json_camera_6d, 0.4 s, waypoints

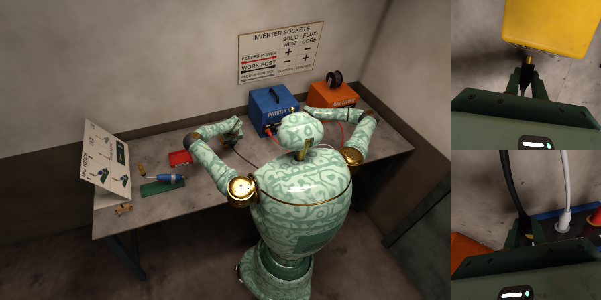R 424 -130 1623, -10 32 94, -96 23 -18, 23. L 35 -34 1556, -5 49 87, 96 -23 18, 23. Base. Camera 2020, -3 -67 -74
{"right": {"position": [0.424, -0.130, 1.623], "rotation": [0.276, 0.920, -0.278, -0.956, 0.231, -0.183], "gripper": 0.023}, "left": {"position": [0.035, -0.034, 1.556], "rotation": [-0.293, -0.841, 0.454, 0.955, -0.235, 0.181], "gripper": 0.023}, "base": [0.000, 0.000, 0.000]}

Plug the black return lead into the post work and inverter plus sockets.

{"right": {"position": [0.414, -0.134, 1.633], "rotation": [0.281, 0.917, -0.284, -0.954, 0.234, -0.186], "gripper": 0.000}, "left": {"position": [0.037, -0.042, 1.570], "rotation": [-0.285, -0.843, 0.457, 0.958, -0.228, 0.176], "gripper": 0.000}, "base": [0.000, 0.000, 0.000]}
